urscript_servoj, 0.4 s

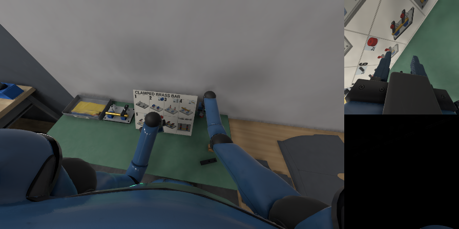R joints -7 38 56 -1 -89 16, 669 -148 870, 9 0 -100, -16 -99 -1, 49. L joints -14 -1 128 -5 -108 -57, 457 142 963, 36 0 -93, -87 -36 -33, 46. Torso joints 705. Base. Head 9 54. Camera 102 11 1621, 58 9 -81, 15 -99 0
servoj([-0.1200, 0.6675, 0.9738, -0.0138, -1.5522, 0.2766]) # right
rq_move(122) # right
servoj([-0.2440, -0.0107, 2.2424, -0.0901, -1.8765, -1.0035]) # left
rq_move(129) # left
set_torso([0.705])
set_base([0.000, 0.000, 0.0000])
set_head([0.1497, 0.9500])

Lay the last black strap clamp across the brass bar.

servoj([-0.1159, 0.6743, 0.9218, -0.0052, -1.5067, 0.2796]) # right
set_base([0.000, 0.000, 0.0001])
